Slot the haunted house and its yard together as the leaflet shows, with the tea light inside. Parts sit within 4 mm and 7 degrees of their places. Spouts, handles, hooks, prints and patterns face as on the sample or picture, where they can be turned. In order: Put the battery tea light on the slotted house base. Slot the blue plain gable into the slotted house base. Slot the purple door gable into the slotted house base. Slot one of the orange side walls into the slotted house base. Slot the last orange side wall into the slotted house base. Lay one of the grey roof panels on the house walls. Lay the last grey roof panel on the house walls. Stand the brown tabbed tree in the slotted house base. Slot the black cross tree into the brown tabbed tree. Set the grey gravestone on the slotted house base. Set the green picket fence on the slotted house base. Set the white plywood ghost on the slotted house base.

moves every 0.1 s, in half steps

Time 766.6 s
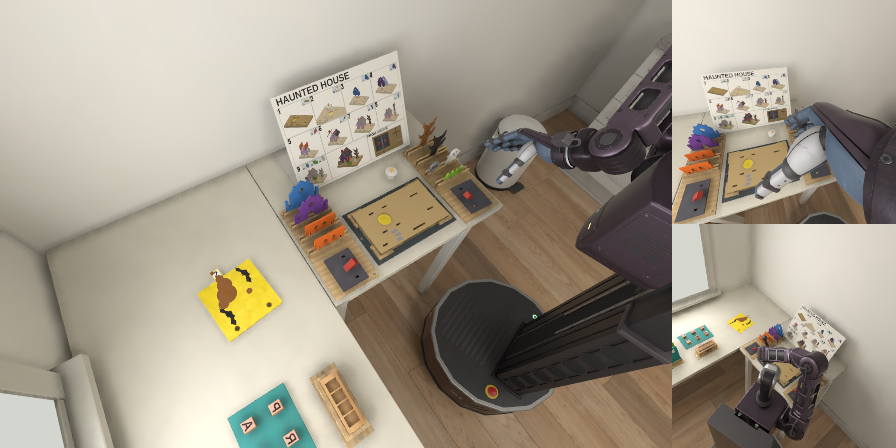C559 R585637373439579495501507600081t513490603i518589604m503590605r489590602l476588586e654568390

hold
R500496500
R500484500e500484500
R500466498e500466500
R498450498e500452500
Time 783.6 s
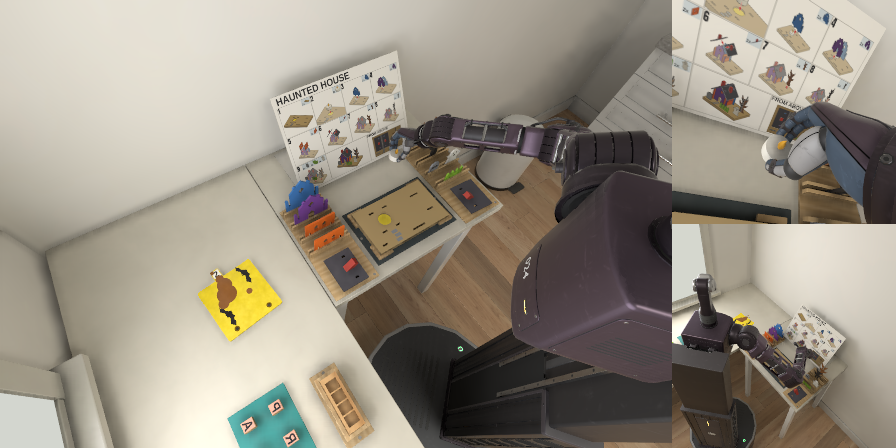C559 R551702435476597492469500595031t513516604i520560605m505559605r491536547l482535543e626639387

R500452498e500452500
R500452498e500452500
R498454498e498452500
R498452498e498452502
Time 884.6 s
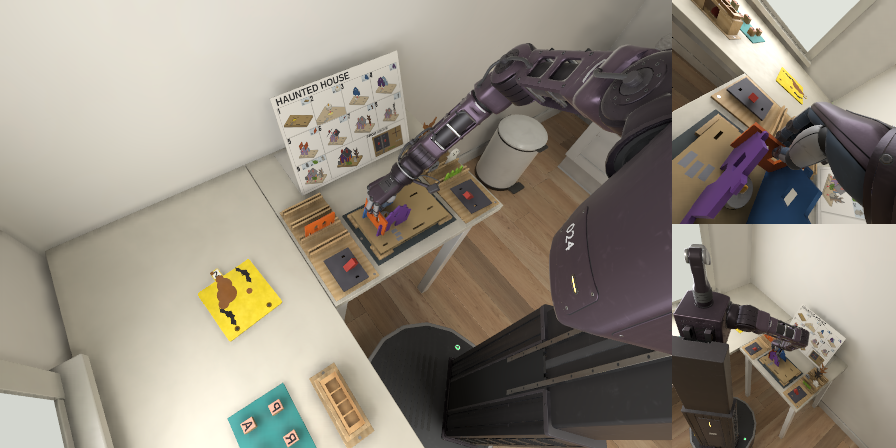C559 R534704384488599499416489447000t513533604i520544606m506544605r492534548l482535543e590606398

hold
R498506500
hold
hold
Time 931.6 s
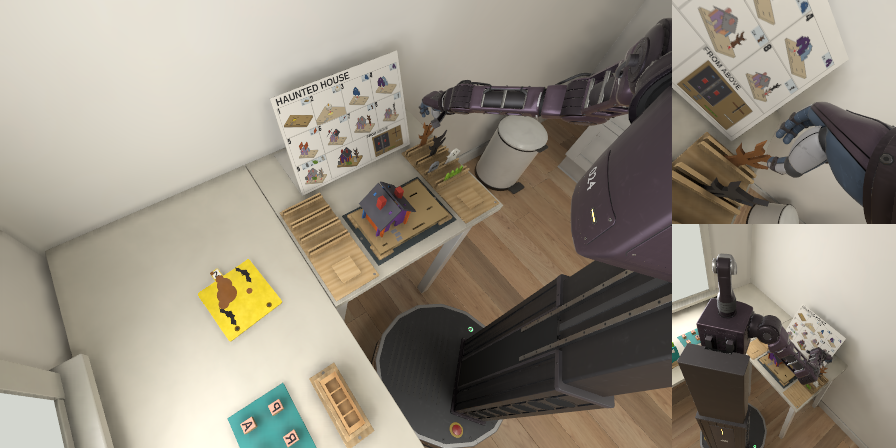C559 R577692462518596520446493584027t512520605i520559605m505559605r492534556l482533550e633622400

R502526502
R506538503t500506500i500494500m500495500
R507540505500498498500t500505500i500494500m500494500
R505534505t500505500i500494500m500494500
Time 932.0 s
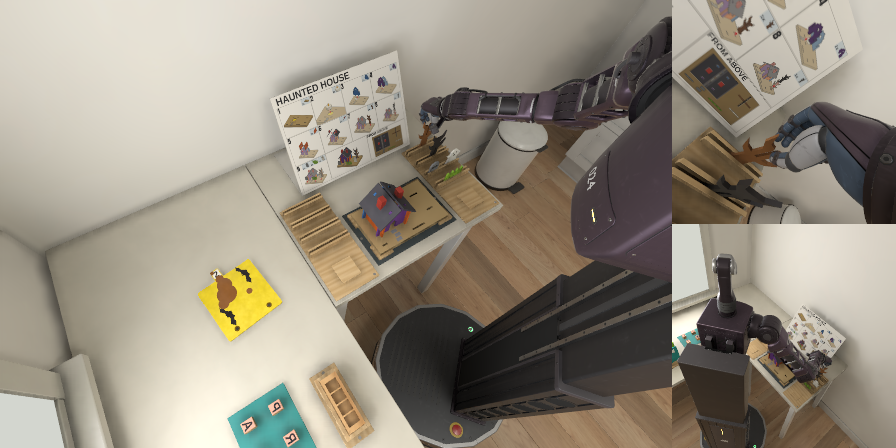C559 R578699463519596520446493584012t512527605i520551606m505552606r492534556l482533550e629624399

R504524503t500505500i500494500m500494500
R500512500t500505500i500494500m500494500
Rt500505500i500494500m500494500
Ri500494500m500494500
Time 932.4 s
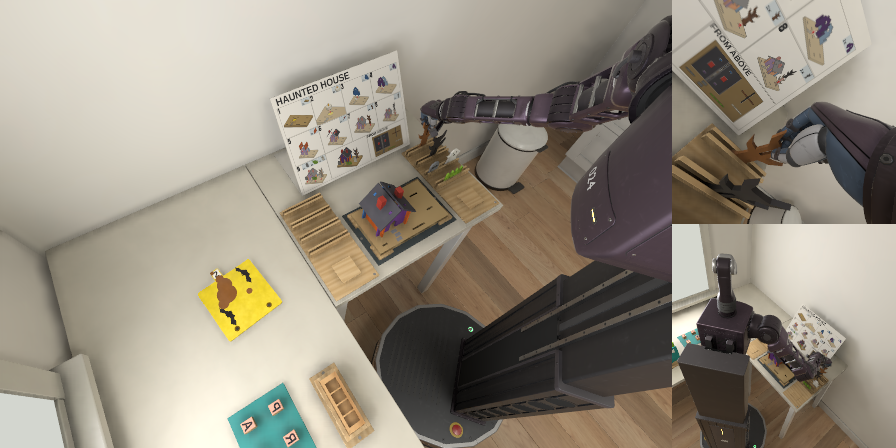C559 R578702463519596520446493584002t512531605i520546606m506546606r492534556l482533550e627625399

Rt502515494i498492497m499493496r500500499l500500499
Rt504530484i496486492m499488491r500500497l501500498
Rt507540473i495483489m498483487
Rt507538475i496482489m499484489l501500498
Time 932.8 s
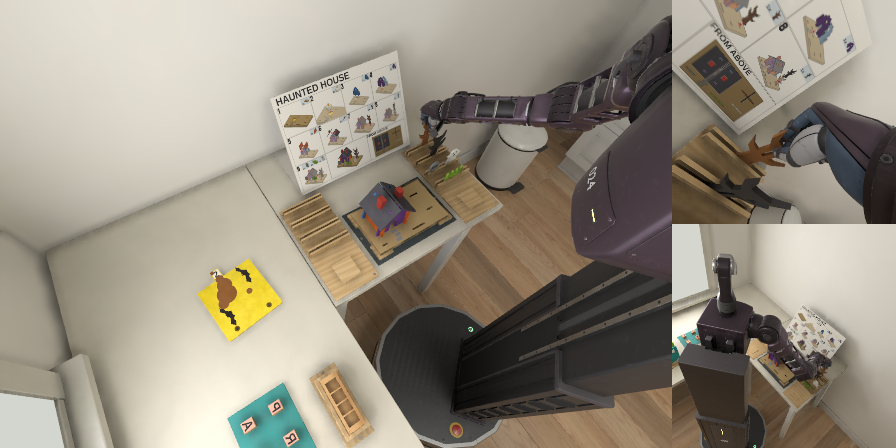C559 R578702463519596520446493584000t512535604i519545605m504545605r492534553l483533548e627625399

Rt507535477i497481489r500500498l500500498
Rm499482489r500500498
Rr500500498l500500498
hold
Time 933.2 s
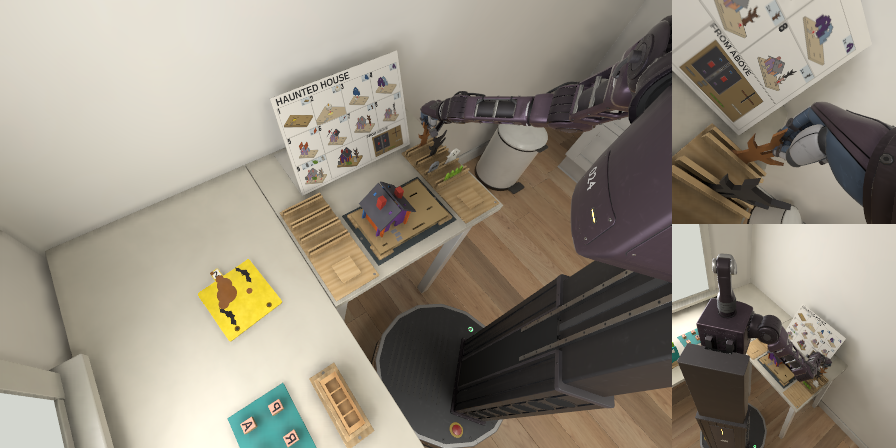C559 R578702463519596520446493584000t513535604i520545605m505545605r492534551l482533546e627625399

R500494498r500500498l501501498
R500486498
R497470495
R493454491502498502500r500501498l500501499
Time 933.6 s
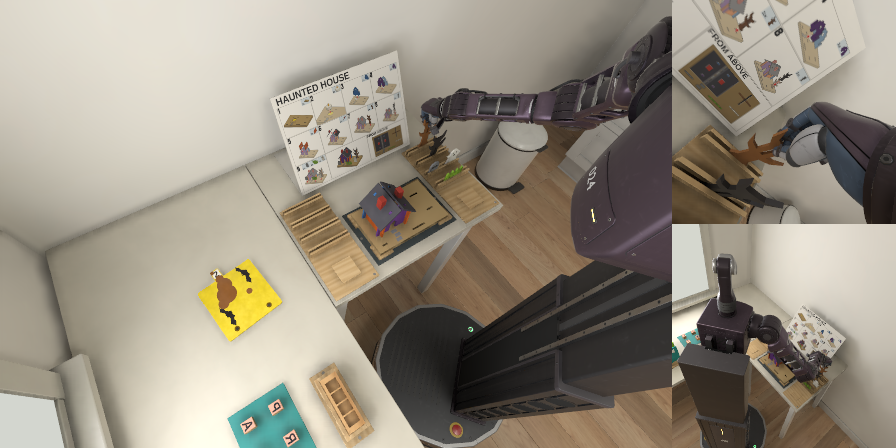C559 R578698463518596520446493584000t513535604i520545605m505545605r492534549l483534544e629625399

R480450469503498505500
R461464437505498509500
R447480409506498511500e515528458
R442490392506496513500t505533478r499501499l499501499
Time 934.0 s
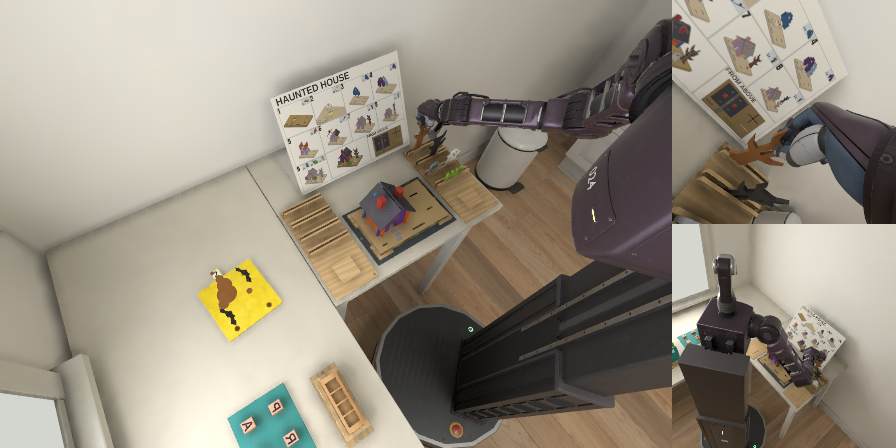C559 R572692453513596523445488583000t513535604i520545605m505545605r492535548l482534544e634626395

R451496383506496511500
R466500378
R482500376500500500500
R498502380497504493500e514520437
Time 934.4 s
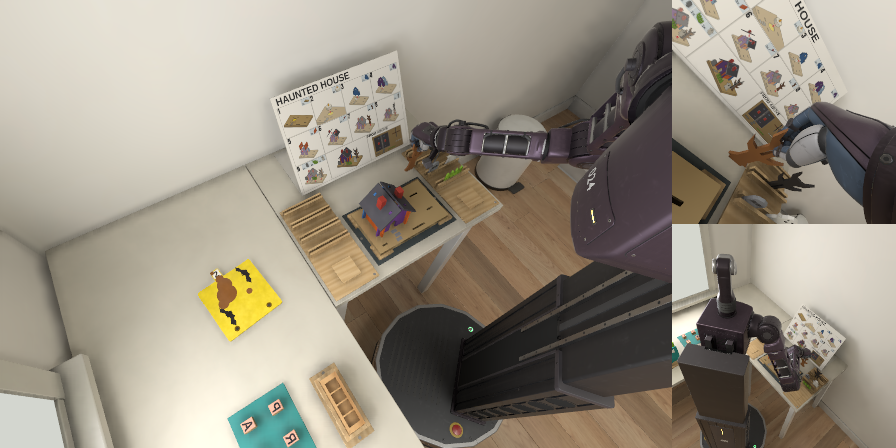C559 R564692428509596526445484582000t512535603i520545605m505545605r491535547l481535543e636633381

R506506394493504491500
R507514412494504489500
R505520442495502491500
R503524470
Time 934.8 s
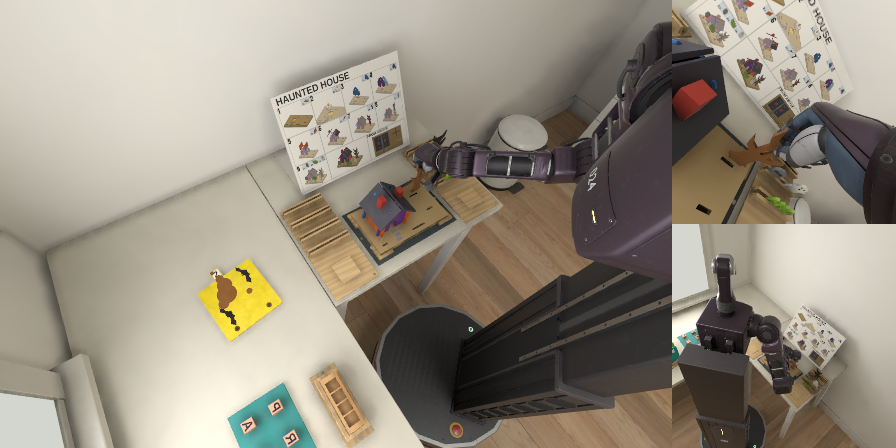C559 R566694413515596522446489583000t512535603i520545605m505545605r491535547l481535543e637636372

R500520488498500498500
hold
hold
hold
R498504498506500501500
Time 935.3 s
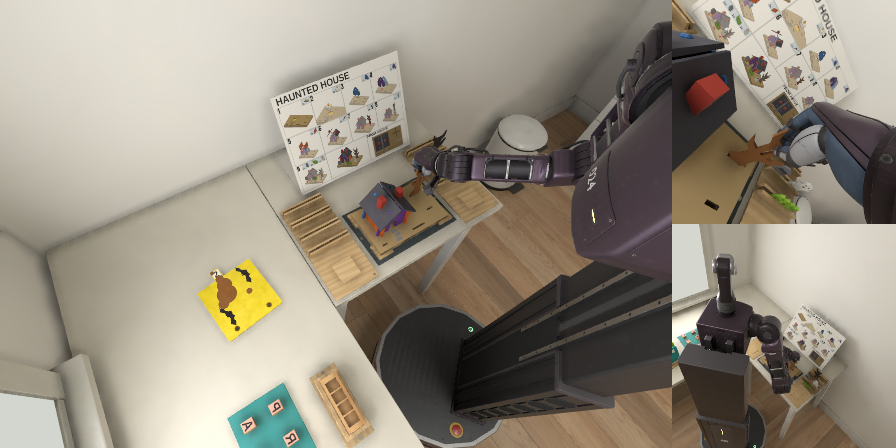C559 R566696412516596521446490583000t512535603i520545605m505545605r491535547l481535543e636636371

R498508498510500502500
R499508496
R500506498504500501500
R500506498
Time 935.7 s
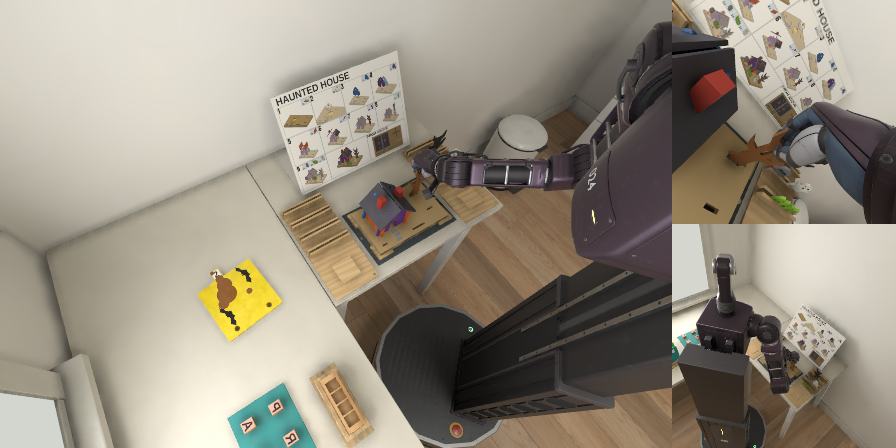C559 R566698412515595526446486583000t512535603i520545605m505545605r491535547l481535543e636637369

R500508500
hold
R498502498
R498500498
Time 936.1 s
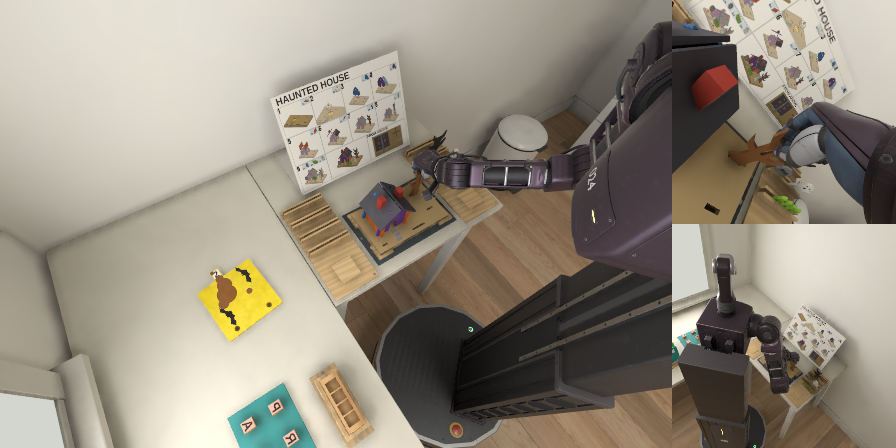C559 R566699412515595526446486583000t512535603i520545605m505545605r491535547l481535543e635637369

hold
hold
R498504498
R498510498502500500500
R500514498
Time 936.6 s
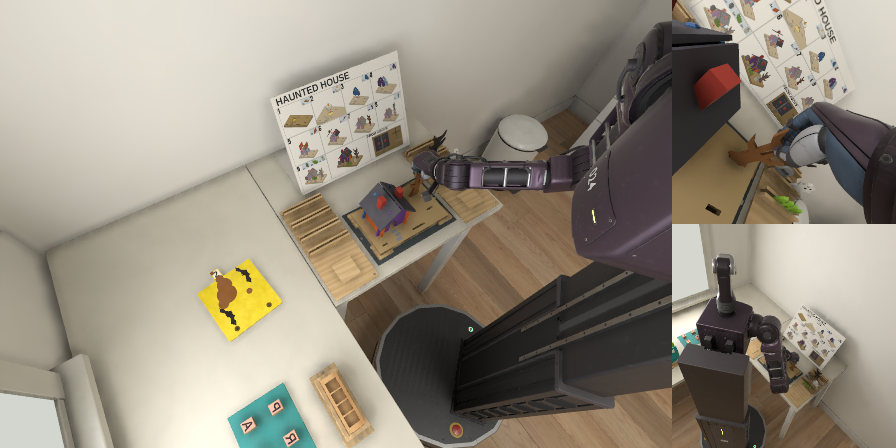C559 R566700412515595527446485583000t512535603i520545605m505545605r491535547l481535543e635637369

R500516498
R500516498
R498514498
hold
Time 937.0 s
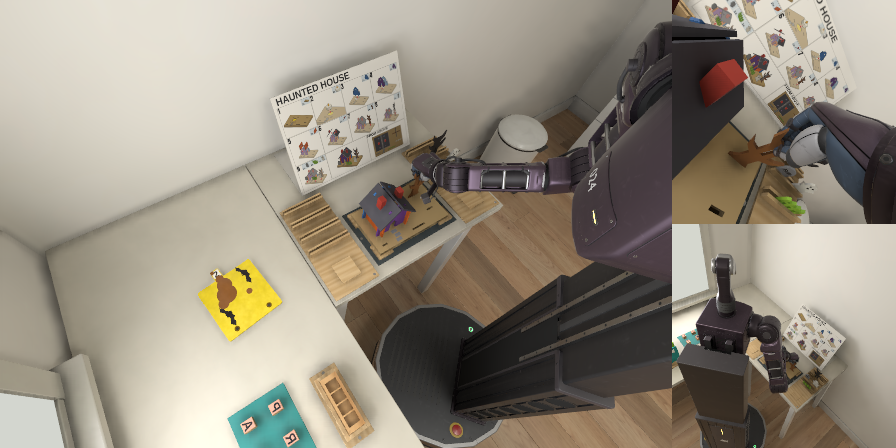C559 R566701412514595527446485583000t512535603i520545605m505546605r491535547l481535543e634638368

R500510498
Rt506532480i495480489r500501499
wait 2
R500504498500500500500t502518492i497489495m500490495
R498500498t500501500i499500500m500499500r500499500
R498498498t500498500i500502500m500502500
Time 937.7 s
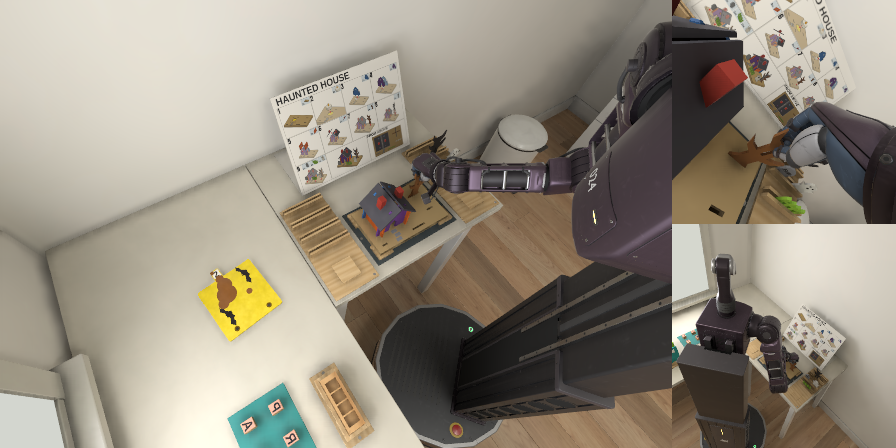C559 R566701412514595527446484583000t512534604i519545605m506546605r491536547l481535543e634638368

R498498498t500497500i501504500m499504500
R499492496t500490500i501511500m500510500r500500501l500500501
R497480493t501487500i500512500m499512500r500499505l501498503
R495462491502500502500t501490500i500509500m500508500l501497504
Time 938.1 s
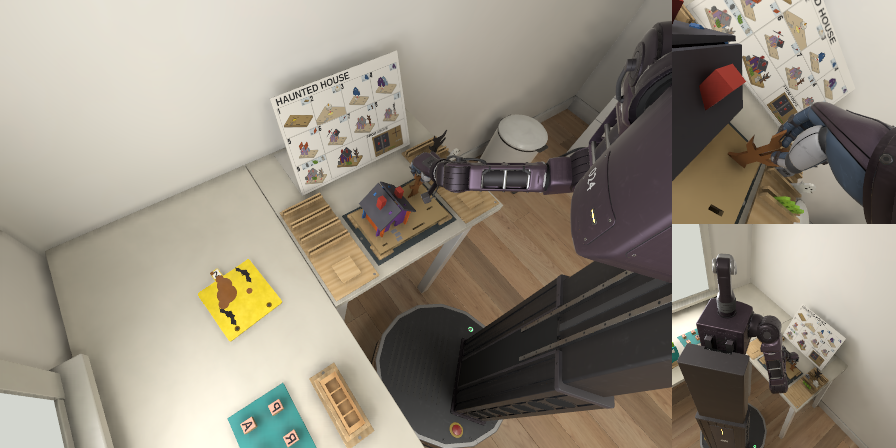C559 R566699411514595527446485583018t512525604i520555605m505555605r491535548l481535544e635638368

R495448493501498504500t501495500i500503500l501499503e519492509
R507438517503496509500r500500502l500500502e535480525
R523438550504496513500r500500502l500500501e548468544
R538450581504496515500l500500501
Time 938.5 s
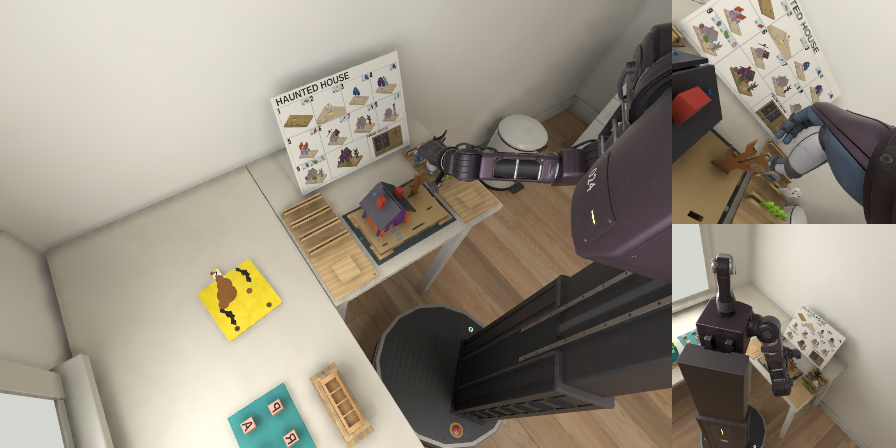C559 R567688414509595529445480581026t513520604i520558605m505559605r492534552l482533547e641634372

R546468598504496513500r500500502l500500501
R549482607501498506500l500500501
R547494606496500497500r500500502l500500501
R543506602492504489500l501500501e502456577
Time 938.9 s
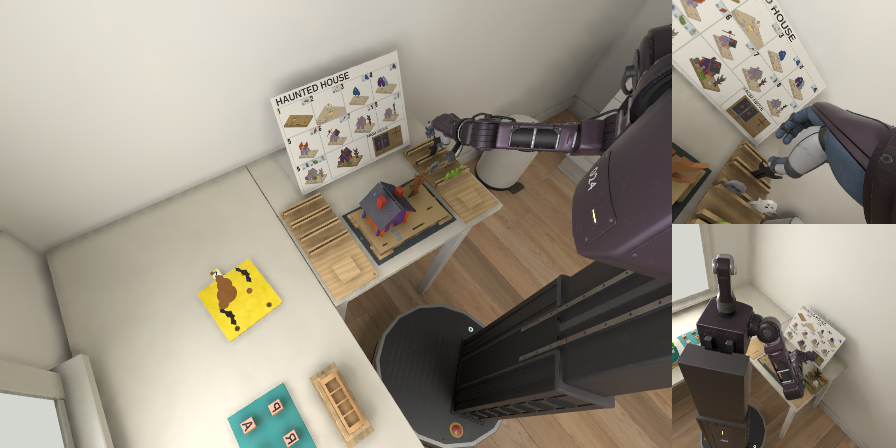C559 R576684434504596529445478580026t513520604i520558605m505559605r492534554l481533548e649626383

R538520593491506482500l501500501e487462575
R530534571491506482500
R521542548492504487500l500500501
R513538522495502491500
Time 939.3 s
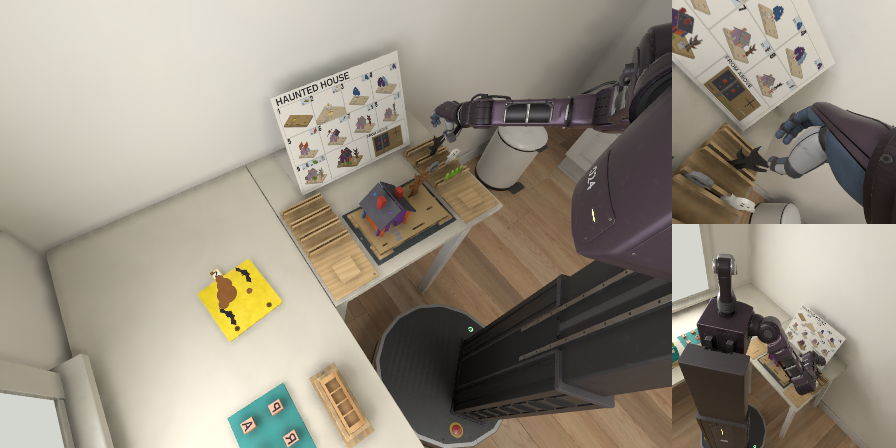C559 R583690449514596522446489583026t513520604i520558605m505559605r492534555l482533549e645621394

R507526509
R500512500
R498504498
hold
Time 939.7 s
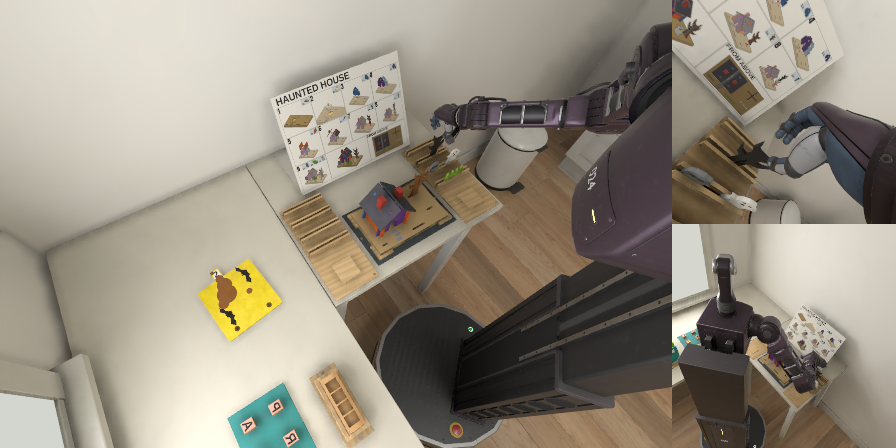C559 R584694450516596522446490584026t513520604i520558605m505559605r492534555l482533550e643622394

hold
hold
R500514502t500504501i500494500m500495500
R503528505500502498500
R503540505t500504500i500494500m500495500
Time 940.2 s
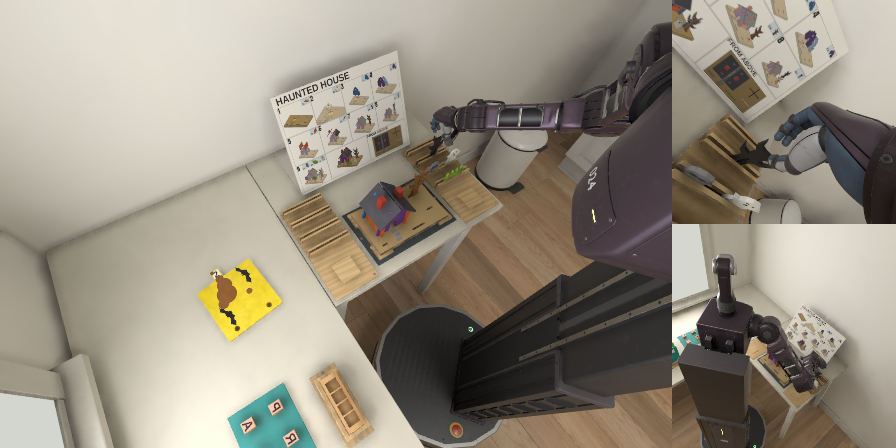C559 R584697451517596522447490584018t513523605i520553606m505554605r492534555l482533550e642623394

R503542505t500506500i500494500m500495500
R503536505t500506500i500494500m500495500
R503526505t500505500i500494500m500495500
R502512502t500506500i500494500m500494500
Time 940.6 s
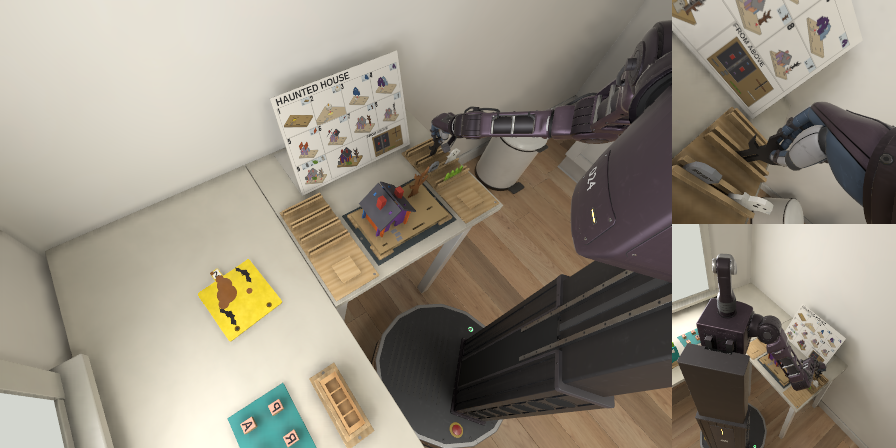C559 R585704452517596522447491584006t513529605i520546606m505549606r492534555l482533550e638626392

Rt500506500i500494500m500494500
Rt500506500m500494500
Rt501509497i498494498m500496498
Rt503525488i496488494m499490493r500500498l501500498
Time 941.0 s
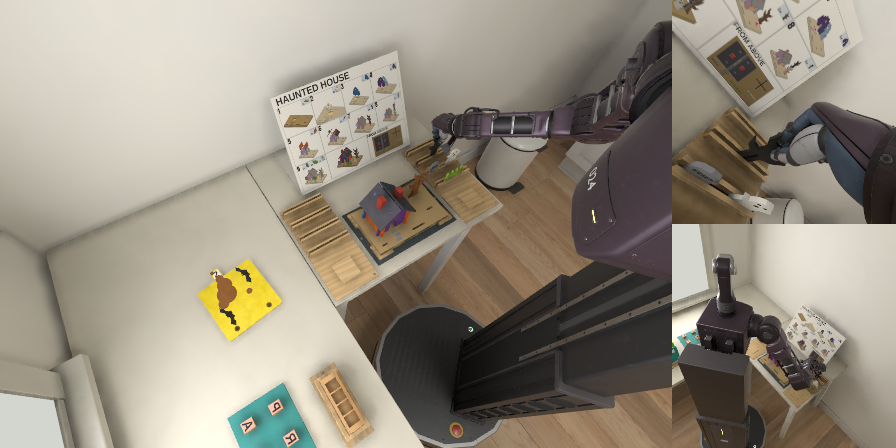C559 R585704452517596522447490584001t513530606i520543606m506544606r492534555l482533550e637626392

Rt506537477i494483491m498485489
Rt506539474i494481489m498484489r500500497
Rt506540474i493480489m498482489l500500498
Rt506538475i492478488r500500498
Rr500500498l500500498
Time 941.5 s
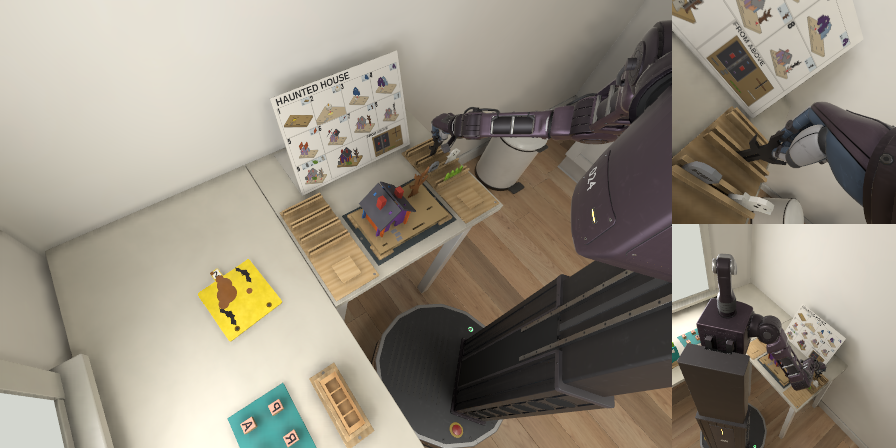C559 R585704453517596522447490584000t512533604i521543606m505544605r492534552l482533547e637626392

hold
R498498498m498481488r500500498l501501498
R500494498
R500486500r500500498l500501498
R500476500
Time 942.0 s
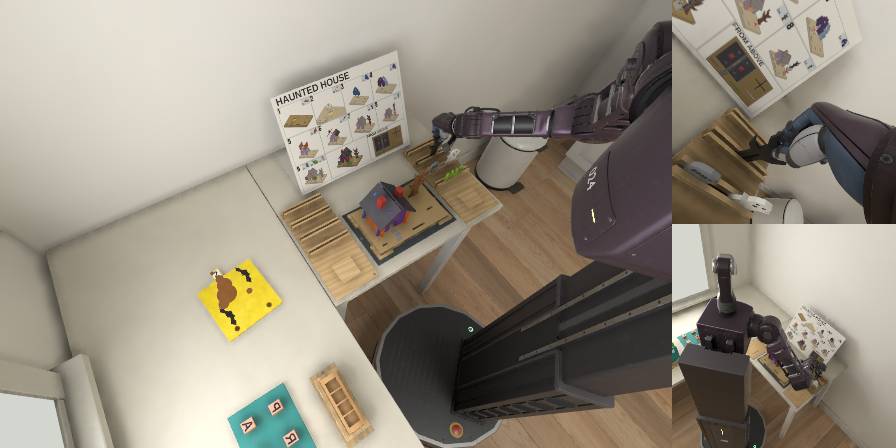C559 R585703453517596522447490584000t512533604i521543606m506544605r492534550l482534544e638626392

R498466498500498500500
R499458496500494500500r500501498l500501499
R495452493502486502500
R491448491504476503500
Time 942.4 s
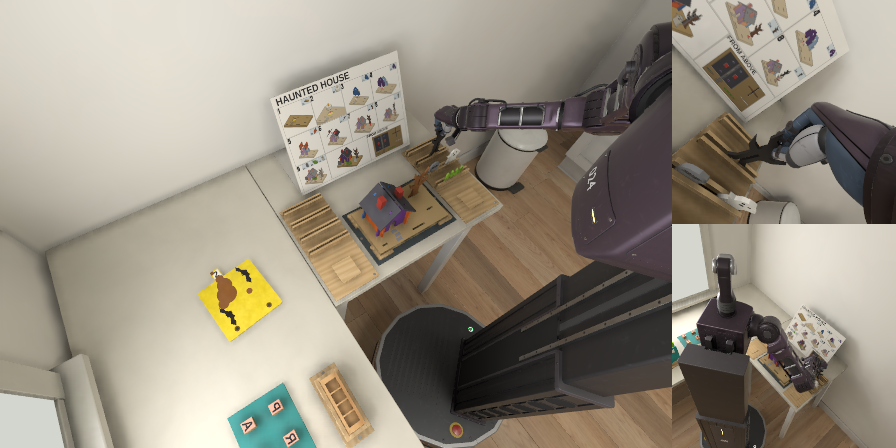C559 R585695452516596523443490582000t512533604i521543606m506544605r492535548l482535543e643622395

R484450483505468505500
R479454477505462505500r500501499
R474458474505458505500e526456526
R470462471506458503500e520458527
